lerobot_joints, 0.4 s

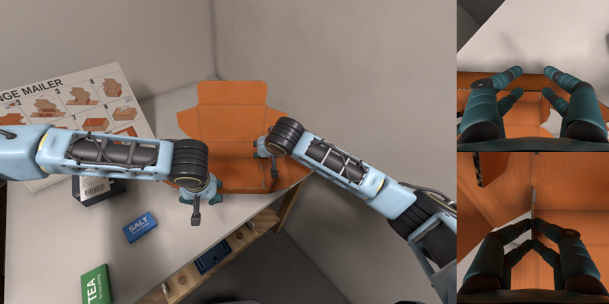R joints 44 39 -53 109 30 -85 -34, 559 -173 78, 55 -4 -83, 7 100 0, 0, tips 18 -7 130, 19 6 131, -19 4 130, -19 -6 130. L joints 95 27 -106 118 72 -76 1, 408 34 85, 26 -2 -97, 8 100 0, 29, tips 19 23 131, 19 -23 131, -19 -23 131, -19 22 131. Torso joints 649. Base. Head -6 48. Camera 131 -8 567, 66 -7 -75, -10 -100 0
{"right_j1.pos": 44.1, "right_j2.pos": 39.4, "right_j3.pos": -52.9, "right_j4.pos": 108.8, "right_j5.pos": 30.4, "right_j6.pos": -84.6, "right_j7.pos": -33.7, "right_grip.pos": 0, "right_thumb_x.pos": 18.2, "right_thumb_y.pos": -6.7, "right_thumb_z.pos": 129.9, "right_index_x.pos": 18.6, "right_index_y.pos": 5.5, "right_index_z.pos": 130.8, "right_middle_x.pos": -18.6, "right_middle_y.pos": 3.6, "right_middle_z.pos": 130.3, "right_ring_x.pos": -18.6, "right_ring_y.pos": -5.7, "right_ring_z.pos": 130.2, "left_j1.pos": 95.1, "left_j2.pos": 26.6, "left_j3.pos": -105.6, "left_j4.pos": 118.3, "left_j5.pos": 72.1, "left_j6.pos": -75.8, "left_j7.pos": 0.6, "left_grip.pos": 26, "left_thumb_x.pos": 18.8, "left_thumb_y.pos": 22.7, "left_thumb_z.pos": 131.0, "left_index_x.pos": 18.6, "left_index_y.pos": -22.7, "left_index_z.pos": 131.4, "left_middle_x.pos": -18.6, "left_middle_y.pos": -22.5, "left_middle_z.pos": 131.2, "left_ring_x.pos": -18.6, "left_ring_y.pos": 22.4, "left_ring_z.pos": 131.4, "t1.pos": 648.5, "forward.pos": 0.0, "left.pos": 0.0, "turn_left.pos": 0.0, "pan.pos": -5.7, "tilt.pos": 48.1}

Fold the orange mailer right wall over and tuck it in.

{"right_j1.pos": 43.9, "right_j2.pos": 39.3, "right_j3.pos": -53.1, "right_j4.pos": 108.2, "right_j5.pos": 30.5, "right_j6.pos": -84.3, "right_j7.pos": -33.9, "right_grip.pos": 0, "right_thumb_x.pos": 18.5, "right_thumb_y.pos": 17.2, "right_thumb_z.pos": 115.1, "right_index_x.pos": 16.6, "right_index_y.pos": -31.4, "right_index_z.pos": 100.8, "right_middle_x.pos": -18.6, "right_middle_y.pos": -30.5, "right_middle_z.pos": 102.0, "right_ring_x.pos": -18.6, "right_ring_y.pos": 28.6, "right_ring_z.pos": 103.7, "left_j1.pos": 97.6, "left_j2.pos": 27.1, "left_j3.pos": -102.0, "left_j4.pos": 101.2, "left_j5.pos": 82.7, "left_j6.pos": -76.0, "left_j7.pos": -18.9, "left_grip.pos": 26, "left_thumb_x.pos": 18.8, "left_thumb_y.pos": 22.5, "left_thumb_z.pos": 131.6, "left_index_x.pos": 18.6, "left_index_y.pos": -22.5, "left_index_z.pos": 131.5, "left_middle_x.pos": -18.6, "left_middle_y.pos": -22.8, "left_middle_z.pos": 131.3, "left_ring_x.pos": -18.6, "left_ring_y.pos": 22.1, "left_ring_z.pos": 131.5, "t1.pos": 649.2, "forward.pos": -0.1, "left.pos": 0.0, "turn_left.pos": 0.0, "pan.pos": -5.7, "tilt.pos": 48.0}
